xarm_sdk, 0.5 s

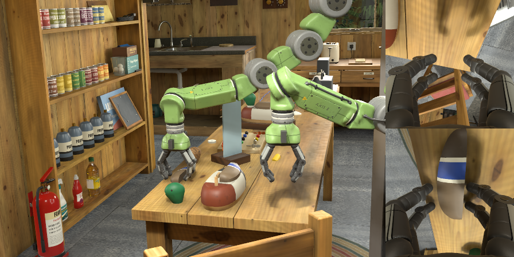R 607 -311 815, 0 1 -100, -77 64 0, 54, tips 19 -35 146, 18 35 146, -18 35 146, -18 -35 146. L 440 101 910, 2 1 -100, -89 45 -1, 43, tips 18 30 147, 18 -29 147, -18 -29 146, -18 30 147. Base. Camera 1131 1282 1375, -34 -91 -23, -93 35 -4
right.set_servo_cartesian([606.9, -310.9, 814.7, 179.8, 0.4, -129.6])
right.set_gripper_position(362)
right.move_thumb(18.8, -34.8, 146.3)
right.move_index(18.4, 35.0, 146.5)
right.move_middle(-18.4, 34.8, 146.3)
right.move_ring(-18.4, -35.0, 146.2)
left.set_servo_cartesian([440.5, 101.4, 910.4, -179.4, 1.0, -116.6])
left.set_gripper_position(289)
left.move_thumb(18.4, 29.6, 146.7)
left.move_index(18.4, -29.3, 146.6)
left.move_middle(-18.4, -29.3, 146.4)
left.move_ring(-18.4, 29.7, 146.9)
base.move(0.0, 0.0, 0.0)

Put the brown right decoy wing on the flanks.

right.set_servo_cartesian([605.8, -310.8, 812.7, 179.9, 0.4, -129.6])
right.set_gripper_position(250)
right.move_thumb(18.8, -24.6, 146.3)
right.move_index(18.4, 24.7, 146.2)
right.move_middle(-18.4, 24.7, 146.3)
right.move_ring(-18.4, -25.1, 146.2)
left.set_servo_cartesian([440.3, 101.4, 910.4, -179.4, 1.0, -116.6])
left.set_gripper_position(288)
left.move_index(18.4, -29.4, 146.7)
left.move_middle(-18.4, -29.0, 145.9)
left.move_ring(-18.4, 29.6, 146.9)
base.move(0.1, 0.0, 0.0)
